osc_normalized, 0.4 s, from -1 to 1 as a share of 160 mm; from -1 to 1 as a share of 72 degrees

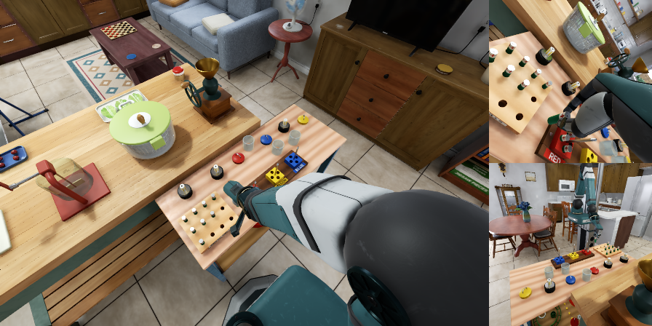R 148 460 136, 16 2 -99, 1 100 2, 2, tips 16 33 124, 16 57 126, 7 44 66. Base. Head 50 57. Camera -15 227 805, 35 42 -84, 77 -64 0

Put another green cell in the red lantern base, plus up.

[0.505, 0.064, 0.359, 0.001, 0.011, -0.139, 1.00, 0.000, 0.000, 0.000, 0.000, -0.009, -0.006, 0.001, 0.007, -0.018, 0.000, 0.000, 0.000, 0.000, 0.000]
